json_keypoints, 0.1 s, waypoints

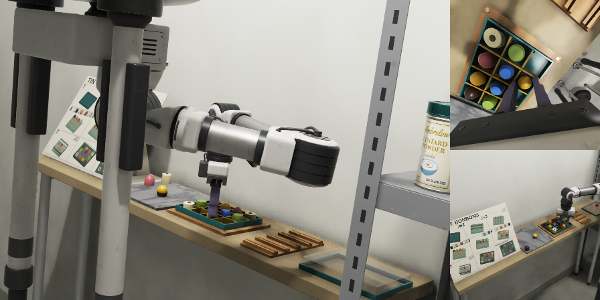R 548 43 39, 0 0 -100, -71 -71 0, 32. Camera -502 -987 440, 71 69 -17, 71 -70 12
{"arm": {"points": [548.1, 43.5, 158.5, 566.5, 61.7, 38.5, 529.6, 25.0, 38.5]}}

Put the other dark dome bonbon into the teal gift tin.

{"arm": {"points": [544.8, 69.7, 192.6, 565.6, 89.9, 72.7, 525.1, 49.7, 72.4]}}
